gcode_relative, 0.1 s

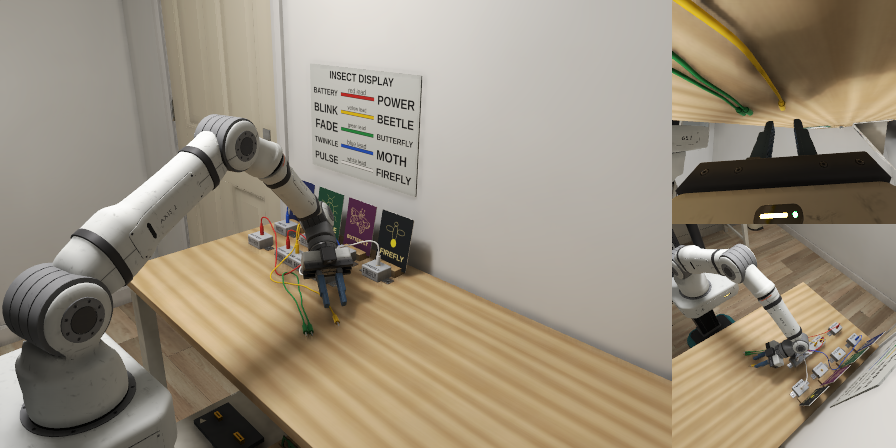R 593 -27 864, -44 -71 -54, 85 -52 -1, 27. Base. Camera -136 -766 1465, 65 66 -37, 71 -71 -1

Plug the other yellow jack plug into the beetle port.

G91 G1 X-0.6 Y-1.3 Z-7.6 A0.0 B-0.4 C0.0 S27.1
